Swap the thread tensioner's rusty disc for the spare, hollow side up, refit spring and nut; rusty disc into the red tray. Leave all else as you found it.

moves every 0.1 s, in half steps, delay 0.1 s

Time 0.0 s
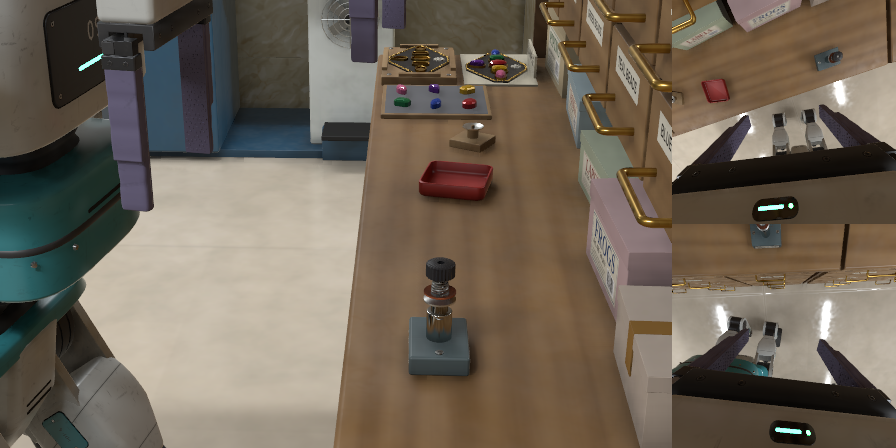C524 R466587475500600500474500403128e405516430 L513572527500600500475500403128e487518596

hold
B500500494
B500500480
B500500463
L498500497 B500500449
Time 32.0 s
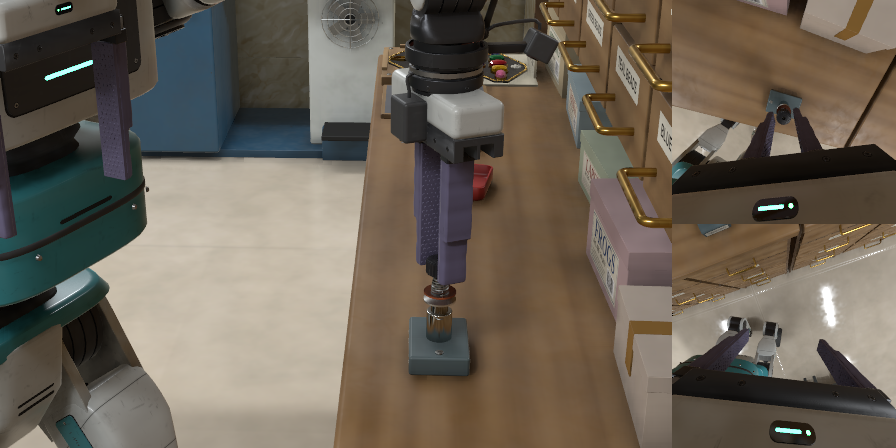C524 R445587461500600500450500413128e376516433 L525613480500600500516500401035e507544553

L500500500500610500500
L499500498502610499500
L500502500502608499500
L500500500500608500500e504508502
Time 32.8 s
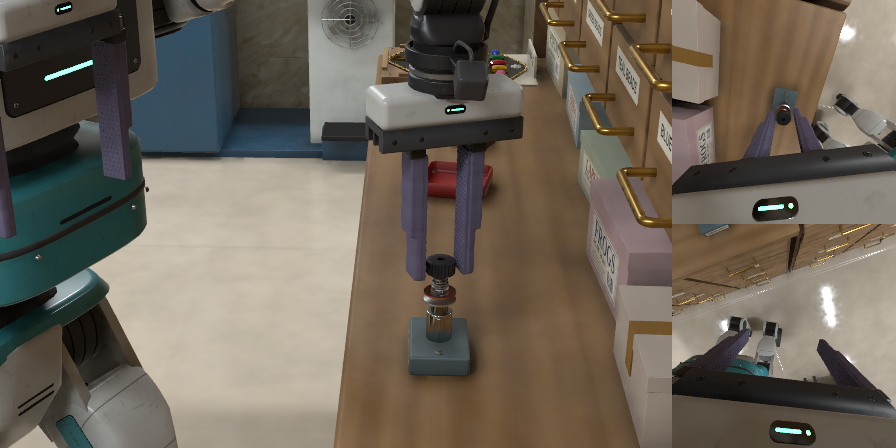C524 R445587461500600500450500413128e376516433 L525613480500600500400500492035e509549553

L500500500500608500500
L500502500500608500500e503508501
L500500500500608500500
L500498500500610500500
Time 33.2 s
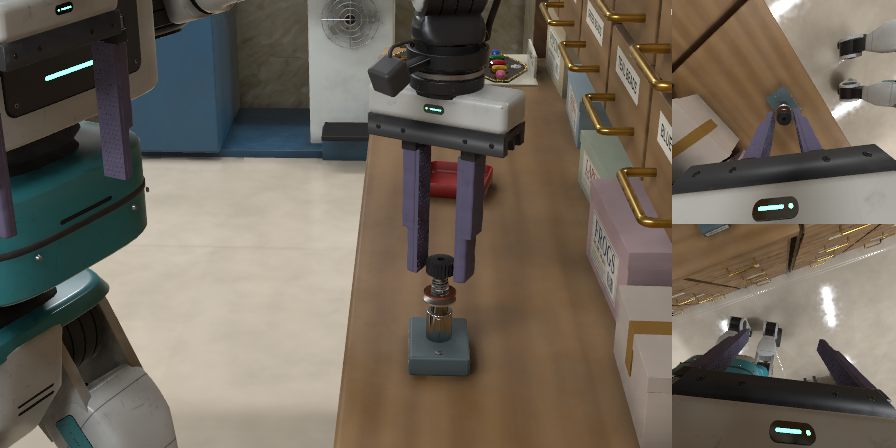C524 R445587461500600500450500413128e376517433 L525613480500600500426500567035e509551553

L500500500500610500500e503508501
L500502500499608498500
L500500500499608498500e503502501
L500500500500610500500
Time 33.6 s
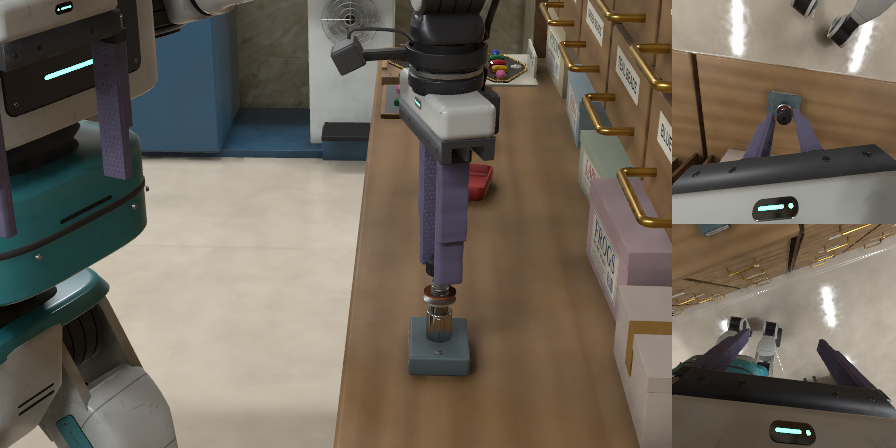C524 R445587461500600500450500413128e376516433 L525613480500600500499500600035e510552554

L501500497500610500500
L500500500500608500500e502506499
L500500500500608500500
L500500500500602500500
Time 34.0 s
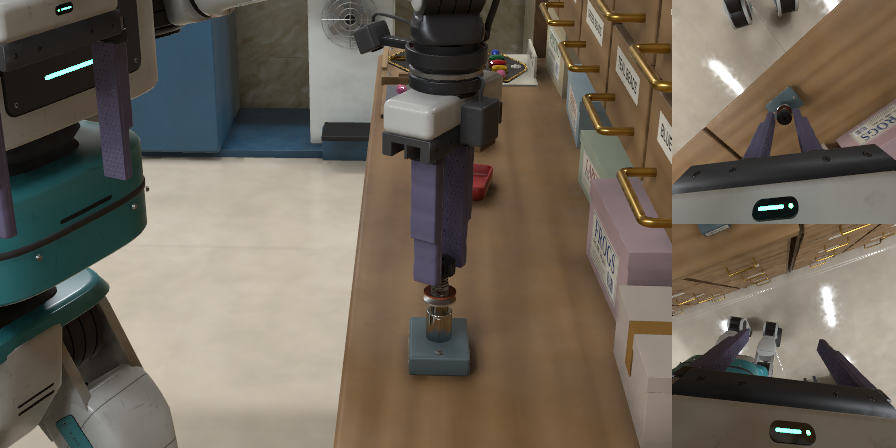C524 R445587461500600500450500413128e376516433 L525613480500600500573500568035e510554553

L500500500500564500500
L500500500
hold
hold
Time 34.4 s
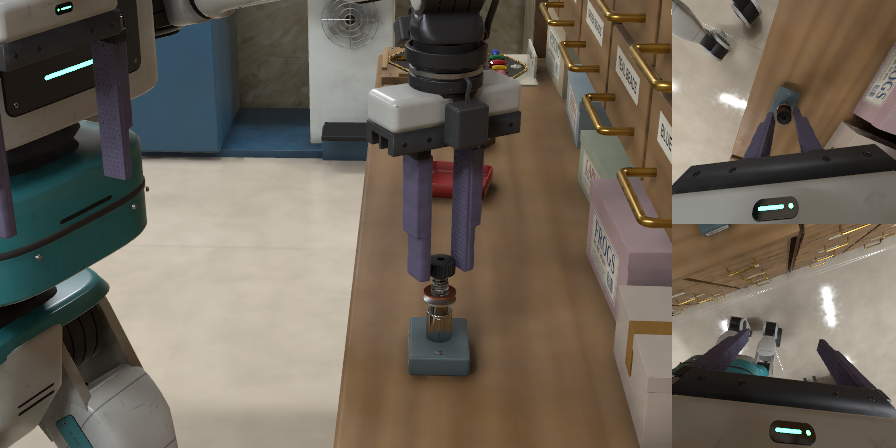C524 R445587461500600500450500413128e376516433 L525613480500600500589500545035e511555553

L500500500500500500465
hold
hold
hold
hold
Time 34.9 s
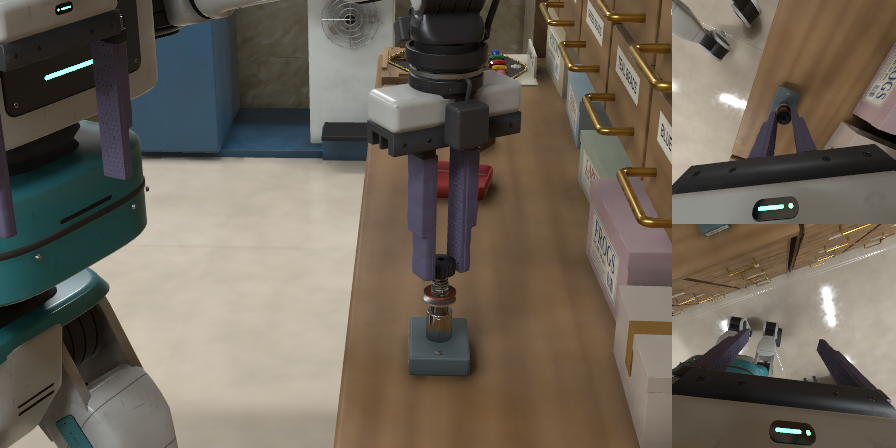C524 R445587461500600500450500413128e376516433 L525613480500600500589500545025e511555553

hold
L499500498500492500500e497492499
L499500498500454500500e497490502
L499500498500412500500
L499500498500394500500
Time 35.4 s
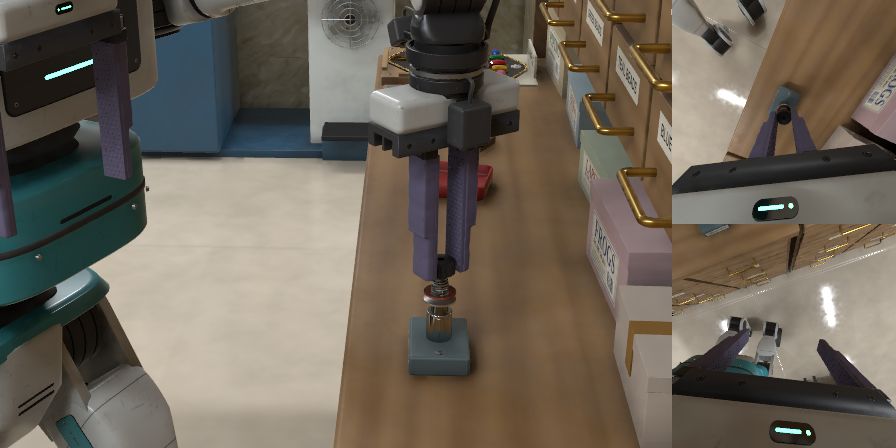C524 R445587461500600500450500413128e376516433 L525613480500600500576500565025e510554553

L499500498500390500500e497490502
L499500498500390500500
L499500498500390500500
L499500498500390500500e497492499
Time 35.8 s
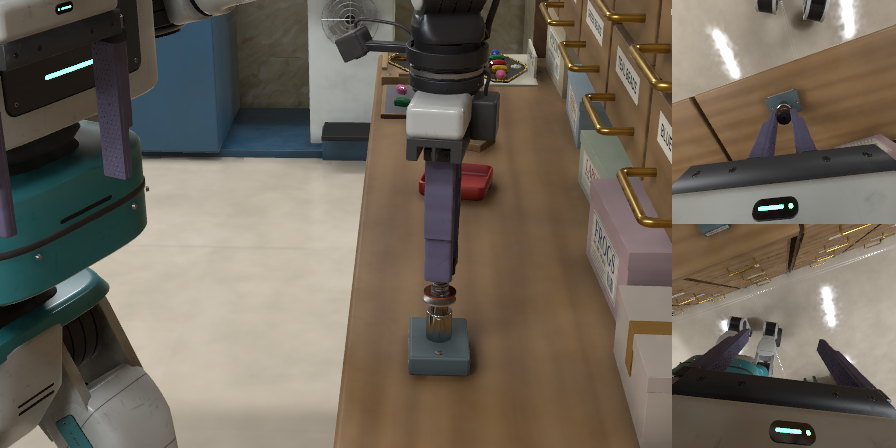C524 R445587461500600500450500413128e376516433 L525613480500600500503500600025e510552553

L499500498500390500500
L499500498500390500500
L499500498500390500500e496490500
L499500498500390500500
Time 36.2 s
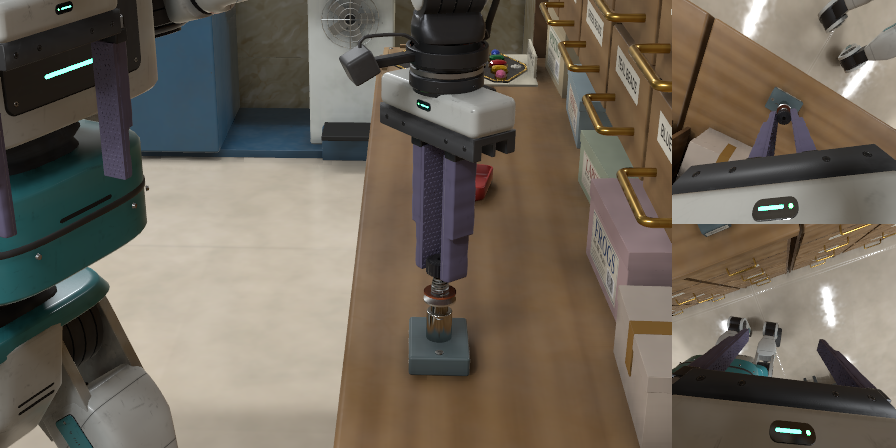C524 R445587461500600500450500413128e376516433 L525613480500600500428500570025e510550554

L499500498500388500500e494488499
L499500498500388500500
L499500498500390500500
L499500498500390500500e494488499
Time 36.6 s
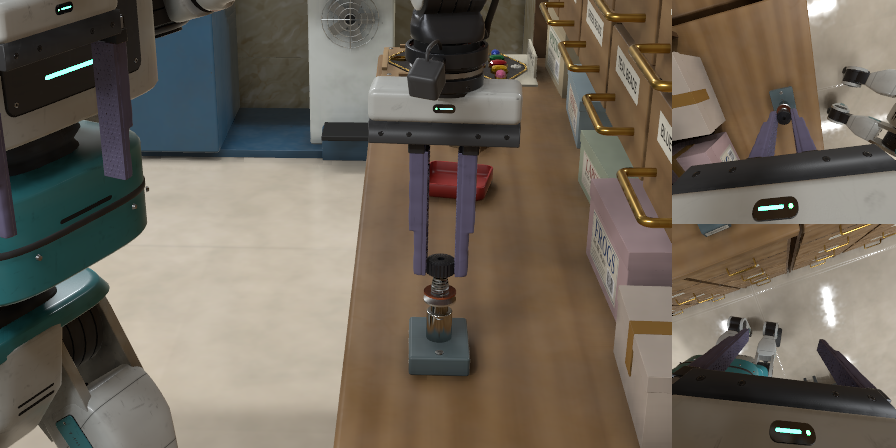C524 R445587461500600500450500413128e376516433 L525613480500600500400500493025e509549553

L499500498500390500500
L499500498500390500500
L499500498500390500500e494490499
L499498498500390500500
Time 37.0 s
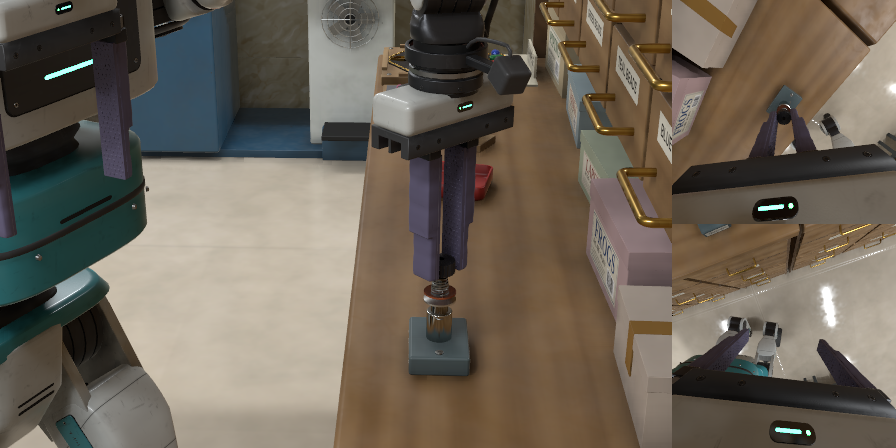C524 R445587461500600500450500413128e376516433 L525613480500600501438500422025e507546553

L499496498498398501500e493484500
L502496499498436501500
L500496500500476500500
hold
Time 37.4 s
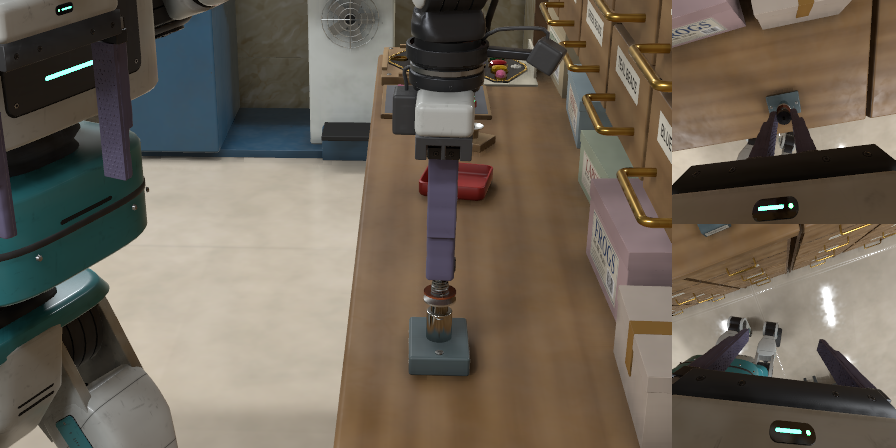C524 R445587461500600500450500413128e376517433 L525613480500600500493500400025e506544553

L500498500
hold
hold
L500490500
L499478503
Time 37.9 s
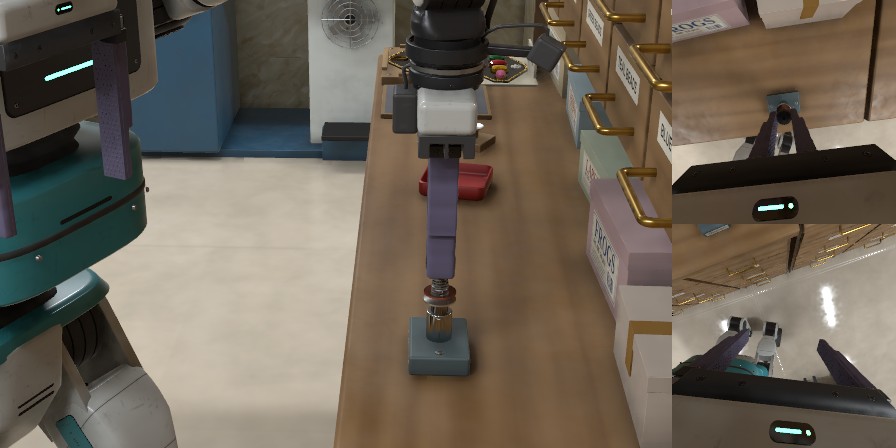C524 R445587461500600500450500413128e376516433 L525612480500600500493500400025e506544553

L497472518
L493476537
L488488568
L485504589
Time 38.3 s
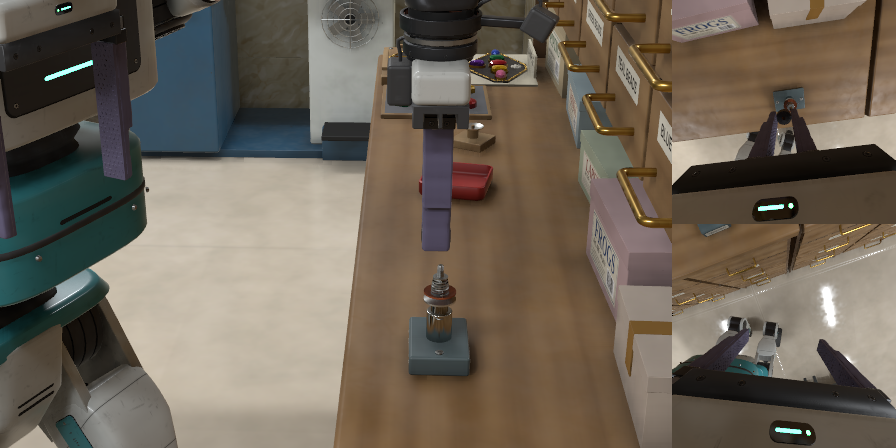C524 R445587461500600500450500413128e376517433 L523607488500600500493500400026e509539562

L484532585e526488588
L488562564e522506562
L493588535e520526528
L497600514e518540503
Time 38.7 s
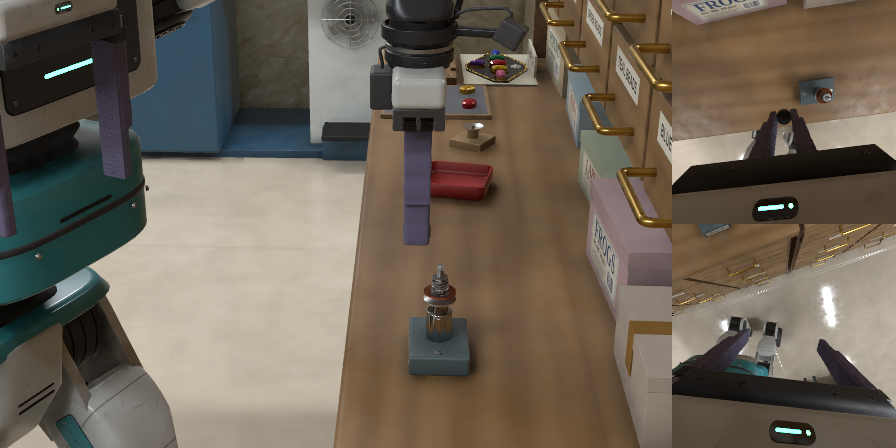C524 R445587461500600500450500413128e376516433 L521619502500600500493500400025e514540576

L498586501e513536494
L499564498e509526495
L500540500
L500522500
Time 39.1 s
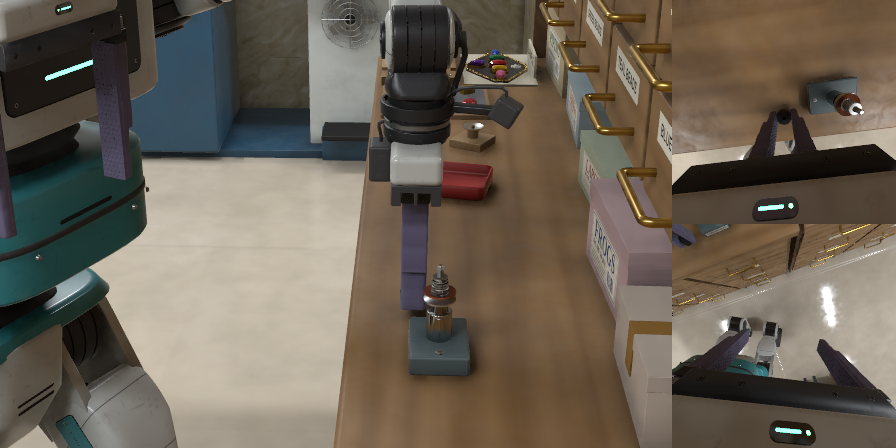C524 R445587461500600500450500413128e376516433 L520634502500600500493500400025e516546575

hold
L500502500
hold
hold
L500500500500500500513
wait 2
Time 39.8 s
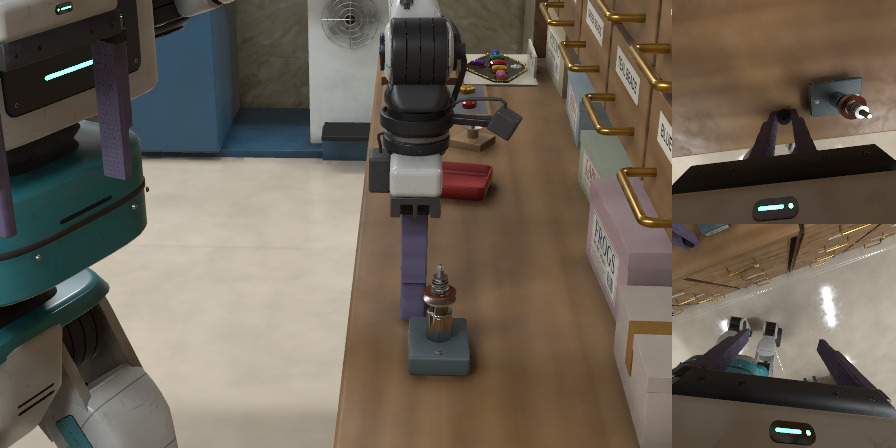C524 R445587461500600500450500413128e376516433 L520635502500600500493500400025e516547574

hold
hold
hold
L500494500
L500482500
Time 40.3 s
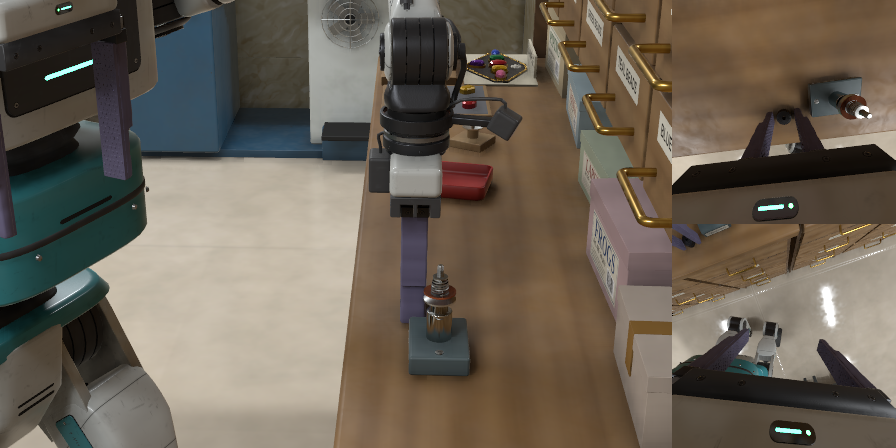C524 R445587461500600500450500413128e376516433 L520635502500600500493500400038e516547574

L500458500
L500432500
L502414499e485462507
L501408494e482460502
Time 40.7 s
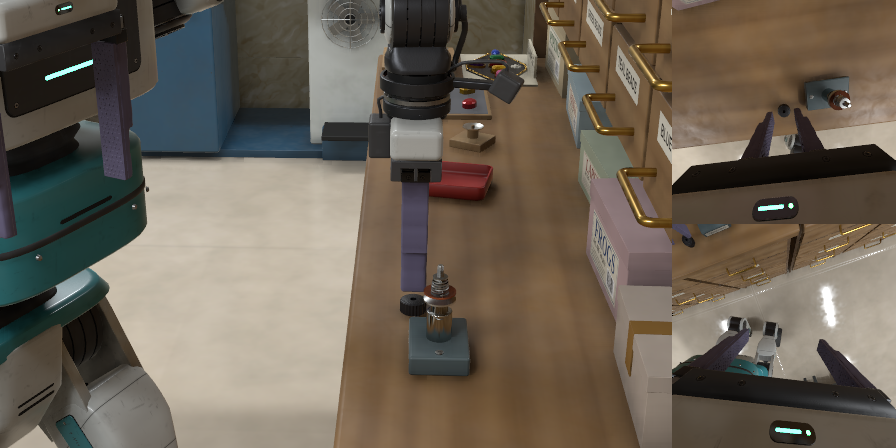C524 R445587461500600500450500413128e376516433 L521621502500600500493500400038e514541576

L502418477e482472483
L508440455e482486455
L515464432e478500429
L516486415e473516411
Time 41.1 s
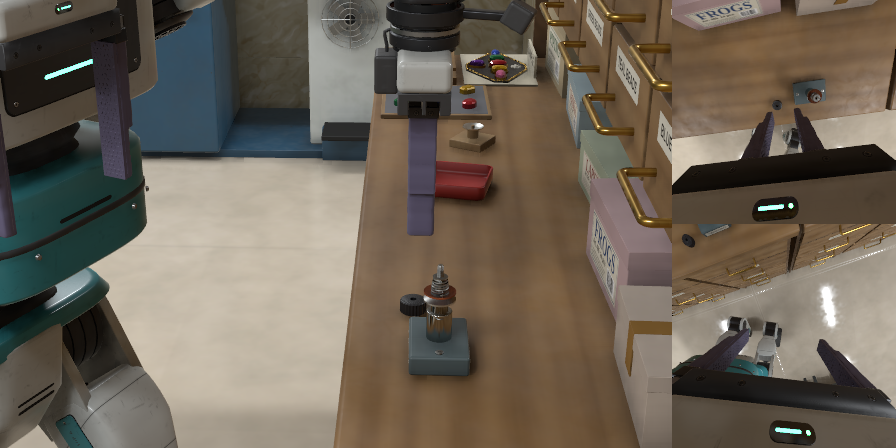C524 R445587461500600500450500413128e376516433 L522607493500600500493500400038e510537567

L515506421
L511524442
L508538467
L504546488
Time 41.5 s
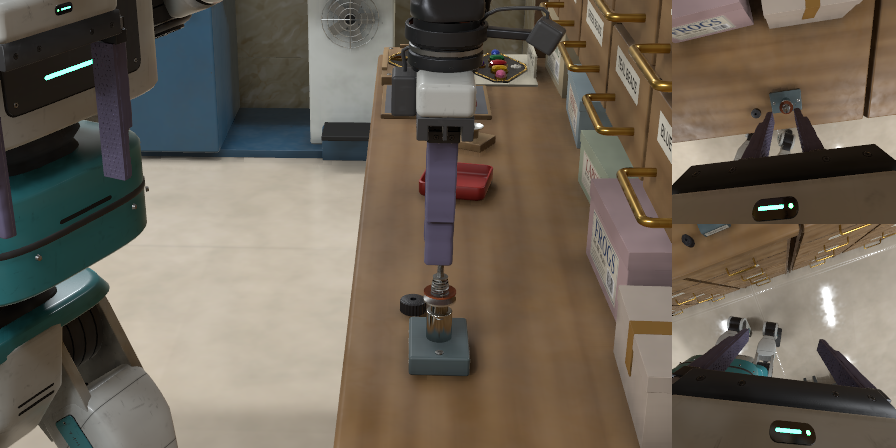C524 R445587461500600500450500413128e376516433 L525611480499600501493501400038e506544553

L503540498
L501528502
L500514500
L500506500
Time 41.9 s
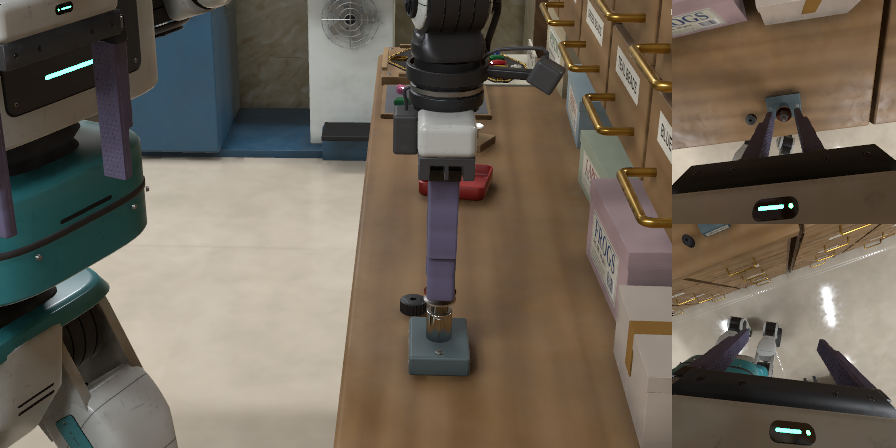C524 R445587461500600500450500413128e376516433 L525618480500600500493500400038e508547553

hold
L500500500
hold
L500500500500500500462
hold
L500500500
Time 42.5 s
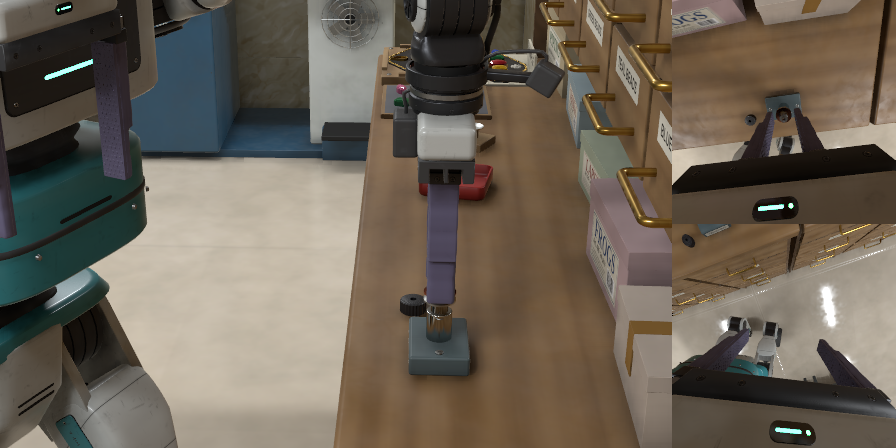C524 R445587461500600500450500413128e376516433 L525618480500600500493500400036e508547553

hold
hold
hold
L500492500
L500482500
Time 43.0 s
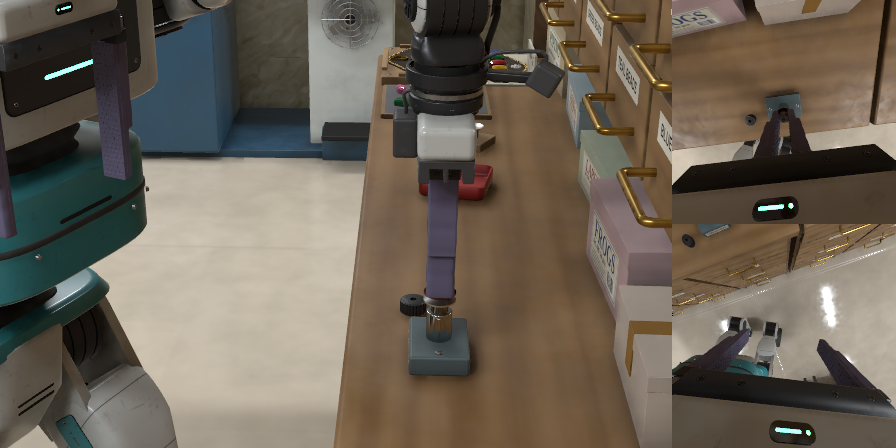C524 R445587461500600500450500413128e376516433 L525618480500600500493500400016e508546553

L500468500
L500454500e487476498
L504454510
L509464525
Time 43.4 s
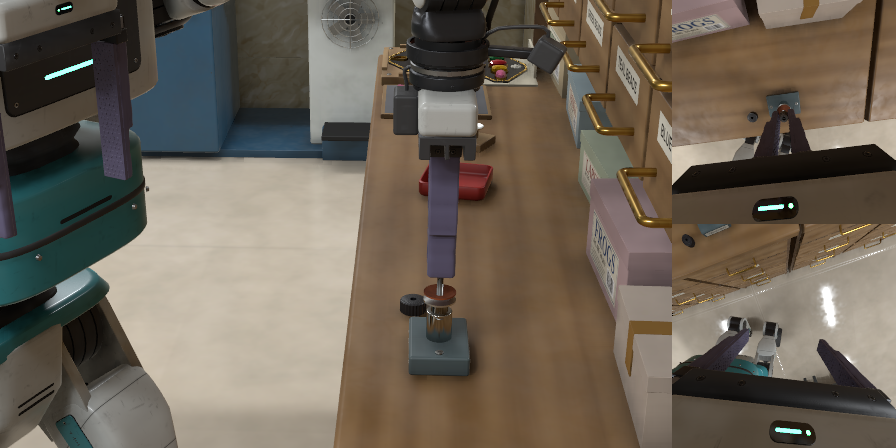C524 R445587461500600500450500413128e376516433 L525610480500600500493500400016e506542553

L519478550
L529492578
L532518586e532494586
L528548572e527506570
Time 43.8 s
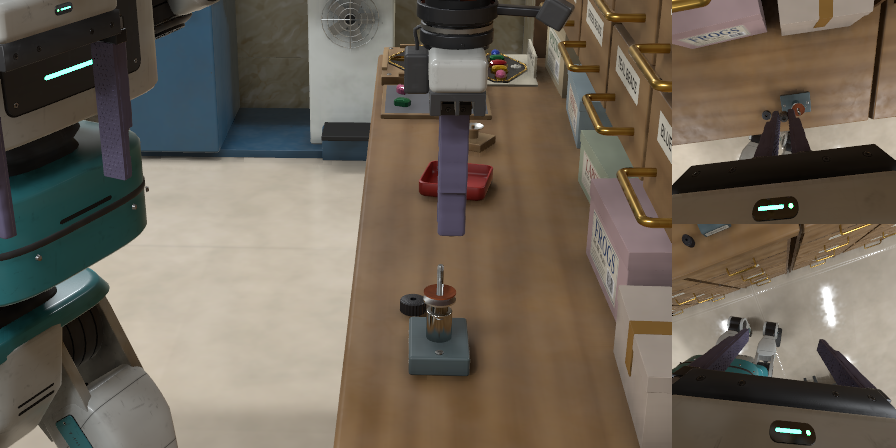C524 R445587461500600500450500413128e376516433 L530606493500600500493500400016e512540568

L517576546e523524542
L508596521e520538518
L503594505e514538501
L500576500
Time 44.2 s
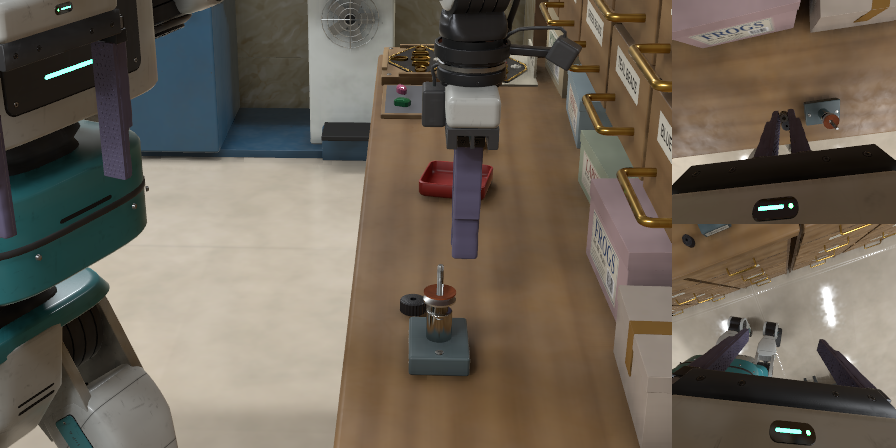C524 R445587461500600500450500413128e376516433 L533624502500600500493500400016e516546573

L499552498
L500530500
L500514500
L500504500
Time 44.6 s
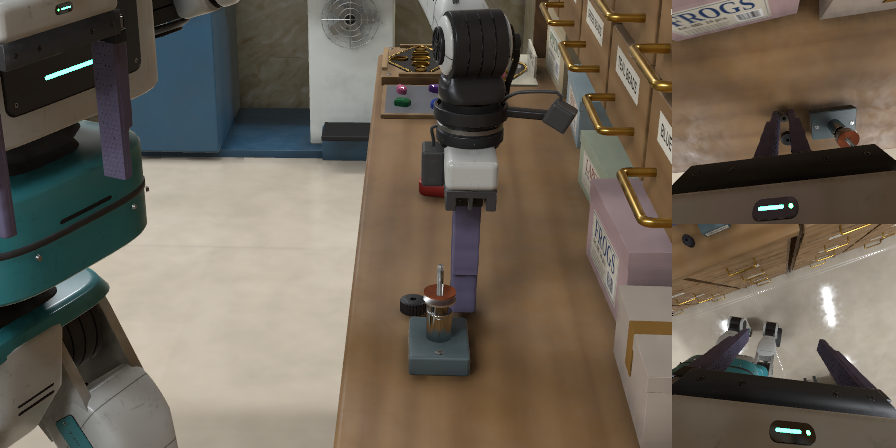C524 R445587461500600500450500413128e376516433 L533634502500600500493500400016e517550573

hold
hold
L500500500500500500526
hold
hold
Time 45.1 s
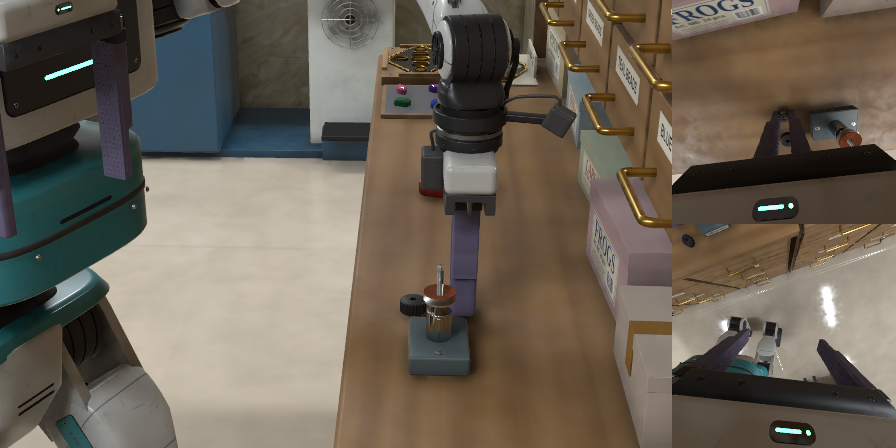C524 R445587461500600500450500413128e376516433 L533634502500600500493500400016e517550573

hold
hold
hold
L500492500
L500478500
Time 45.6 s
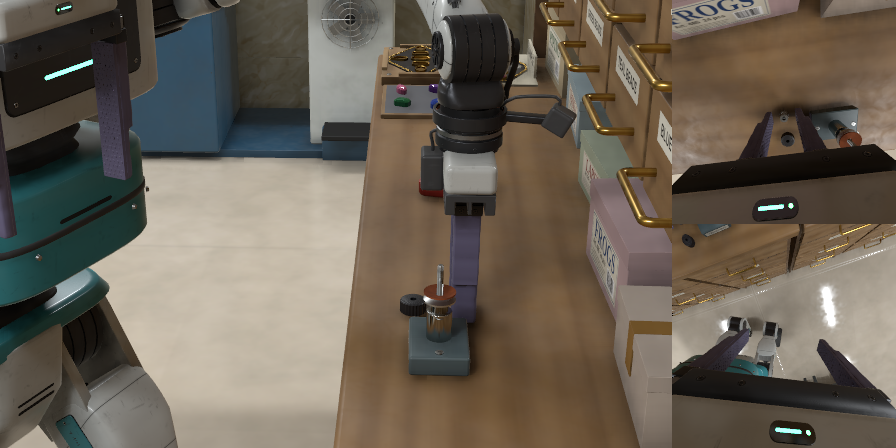C524 R445587461500600500450500413128e376516433 L533634502500600500493500400042e517550573

L500454500
L500428500e489466505
L499410498496500500500e487458513
L496404490487500501500e491462527
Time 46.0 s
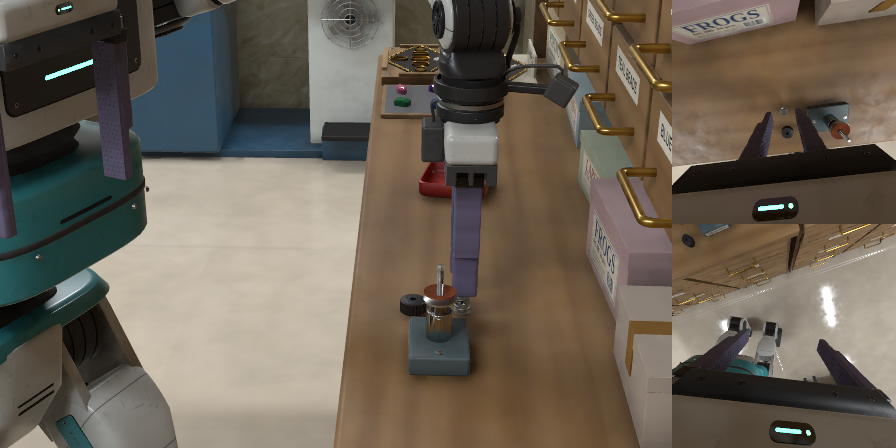C524 R445587461500600500450500413128e376516433 L533622501500600500493500400042e515543575

L490418473479500501500e493474523
L479444447479500501500e493486500
L472470428480500503500e494496478
L469492416479502504500e497506472
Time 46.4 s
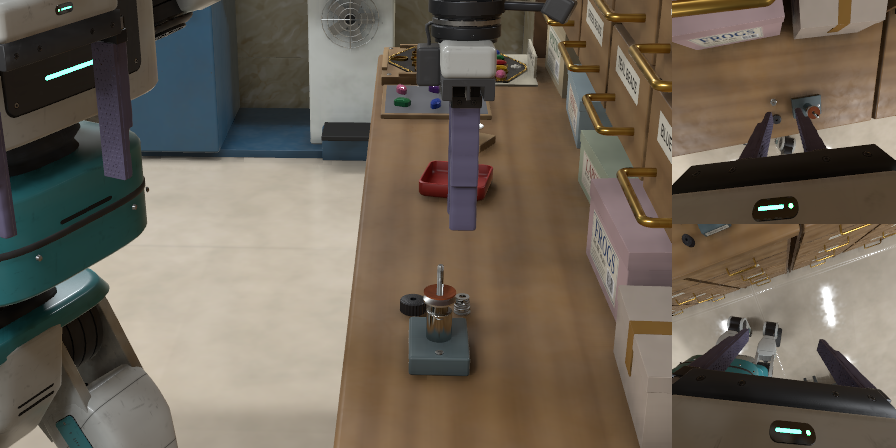C524 R445587461500600500450500413128e376516433 L530606493499599485493485401042e514539575

L475514429482500502500
L484538456
L492552479497500499500
L496556493
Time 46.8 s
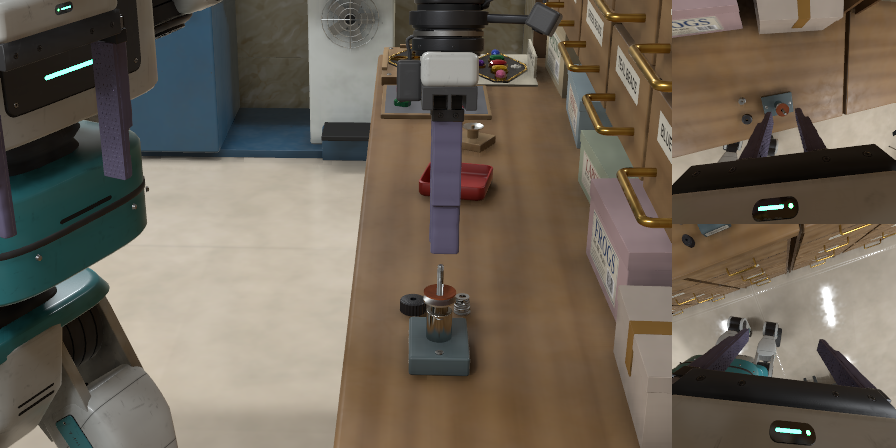C524 R445587461500600500450500413128e376516433 L525611480498597476493476403042e514544570

L499546498
L501530502
L500516500
L500506500
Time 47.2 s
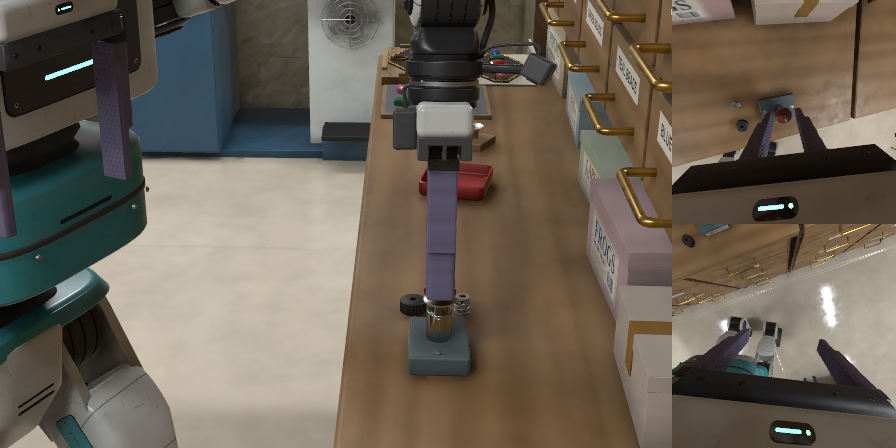C524 R445587461500600500450500413128e376516433 L525620480498597476493476403042e515547570

hold
hold
L500500500500500500460
L500500500500500500460
L500500500500500500460
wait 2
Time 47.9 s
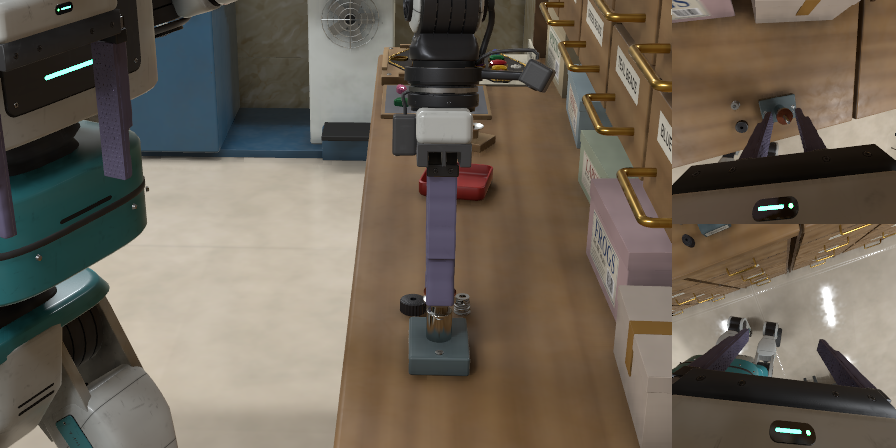C524 R445587461500600500450500413128e376516433 L525620480498597476493476403032e515547570

L500500500500500500471
hold
hold
L500500500500500500510
L500500500500500500509
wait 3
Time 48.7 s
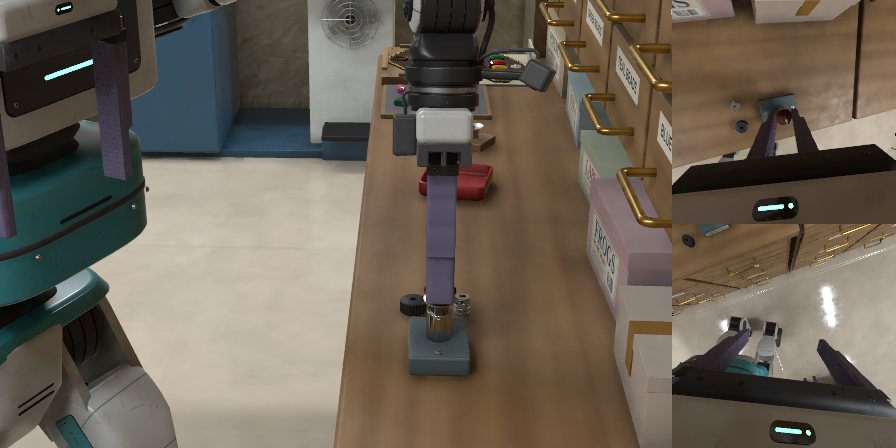C524 R445587461500600500450500413128e376516433 L525620480498597476493476403034e515547570

hold
L500498500507500500500
L503496501521500499500e480490452
L500496500529500498500
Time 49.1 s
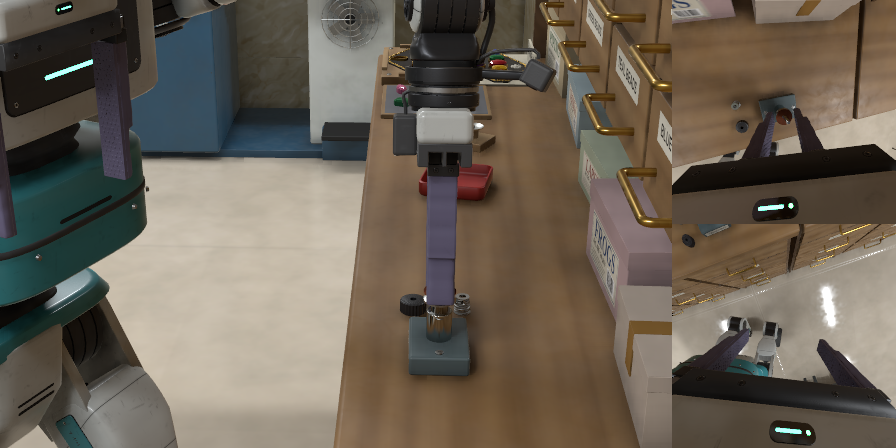C524 R445587461500600500450500413128e376516433 L525620480498598480493480402037e514546565

L499496498531500497500
L500498500524500497500
L500500500512500497500
hold
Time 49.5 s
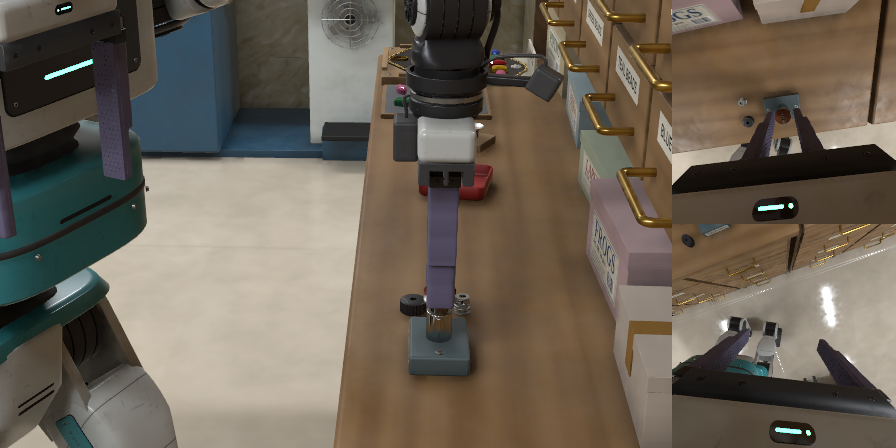C524 R445587461500600500450500413128e376516433 L525619480500600499493499400037e508547553

L501500502500500500500
hold
hold
L500500500500500500463
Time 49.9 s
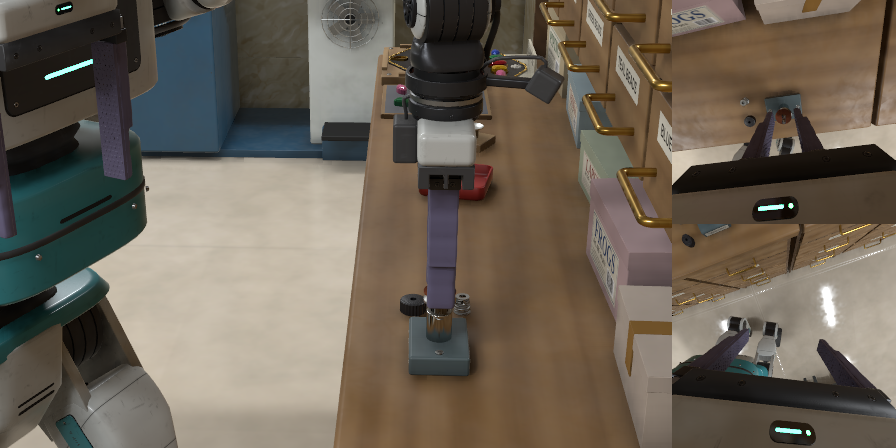C524 R445587461500600500450500413128e376516433 L525619480500600500493500400037e508547553

hold
hold
hold
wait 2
L500496500
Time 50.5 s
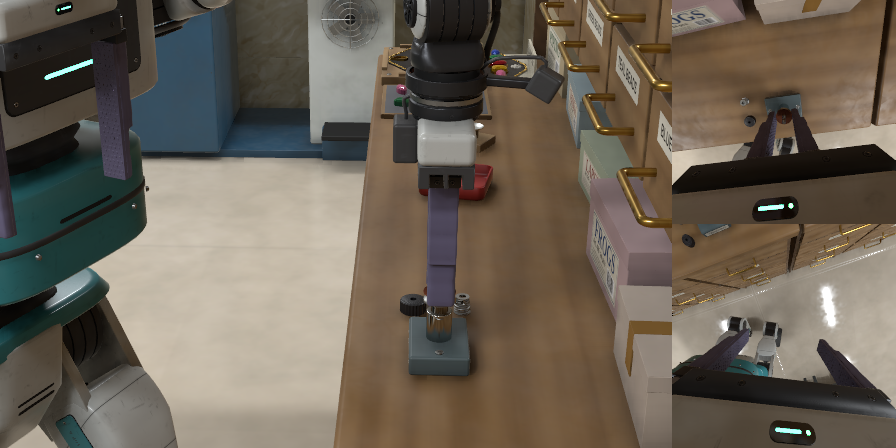C524 R445587461500600500450500413128e376516433 L525619480500600500493500400029e508547553

L500490500
L499486498
L499484498
L500486500
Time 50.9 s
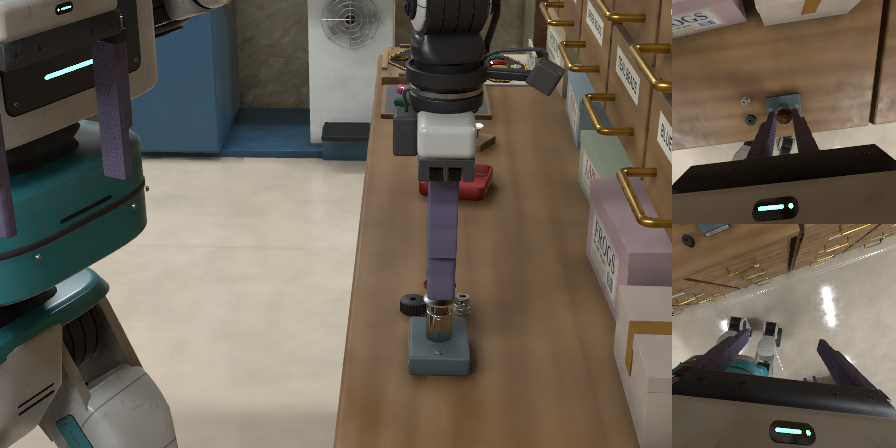C524 R445587461500600500450500413128e376516433 L525617480500600500493500400029e507546553

hold
hold
hold
L500494500
L500484500
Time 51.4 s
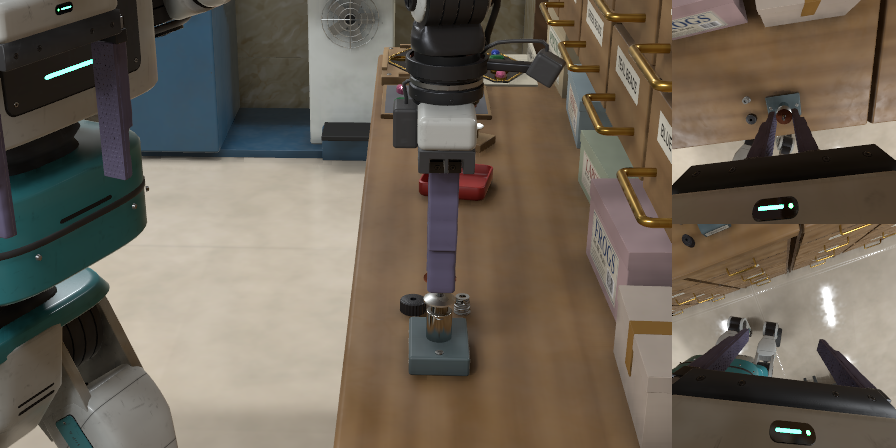C524 R445587461500600500450500413128e376516433 L525616480500600500493500400029e507545553

L500472500
L499466503
L501468516
L506472536e508474535
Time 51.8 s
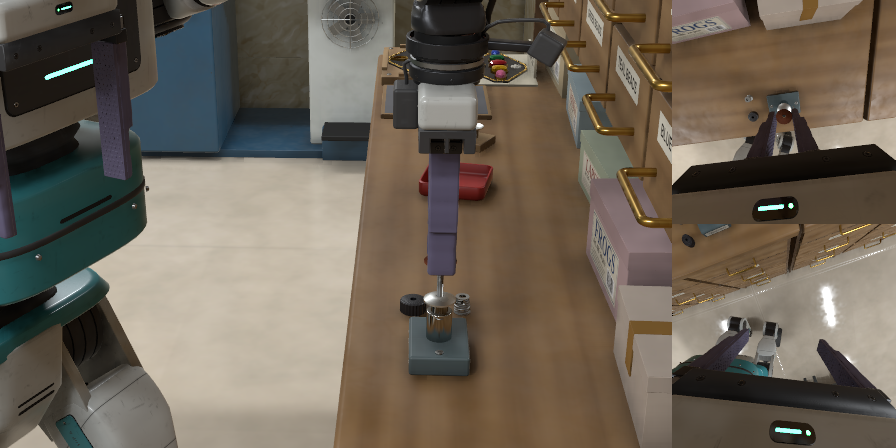C524 R445587461500600500450500413128e376516433 L525609481500600500493500400029e507543554

L510484566e520472567
L513498590e528478591
L515506601e528486603
L515508604e522492601
